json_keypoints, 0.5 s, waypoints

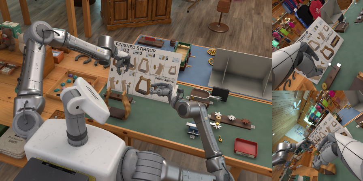R 587 -100 276, -1 100 -6, 99 0 -16, 9, tips 17 33 122, 18 70 124, 7 48 71, -11 45 63. L 744 107 215, 0 0 -100, -90 43 0, 18, tips 15 -27 134, 17 -75 135, 7 -47 80, -11 -43 71. Base. Camera -523 -393 1183, 74 24 -63, 34 -94 3
{"right": {"points": [588.1, -220.2, 283.3, 573.0, -100.4, 278.4, 602.0, -100.5, 273.8], "thumb": [16.8, 33.2, 122.3], "index": [18.2, 69.7, 123.7], "middle": [6.9, 47.8, 71.5], "ring": [-10.7, 45.5, 63.3]}, "left": {"points": [744.9, 106.7, 334.9, 727.3, 115.2, 214.9, 761.6, 99.1, 214.8], "thumb": [14.7, -26.8, 134.0], "index": [16.7, -74.6, 135.4], "middle": [6.8, -47.2, 80.3], "ring": [-10.6, -43.3, 71.5]}, "base": [0.0, 0.0, 0.000]}

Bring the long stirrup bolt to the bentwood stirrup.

{"right": {"points": [579.5, -232.0, 277.9, 570.4, -111.9, 280.0, 590.1, -112.0, 276.5], "thumb": [16.9, 43.6, 119.4], "index": [19.7, 59.3, 119.2], "middle": [6.9, 48.2, 68.1], "ring": [-10.7, 46.9, 60.3]}, "left": {"points": [754.4, 83.4, 301.9, 738.5, 91.0, 181.8, 771.2, 75.7, 182.0], "thumb": [15.1, -27.5, 134.0], "index": [16.6, -72.7, 134.9], "middle": [6.8, -47.3, 80.3], "ring": [-11.1, -43.5, 72.1]}}
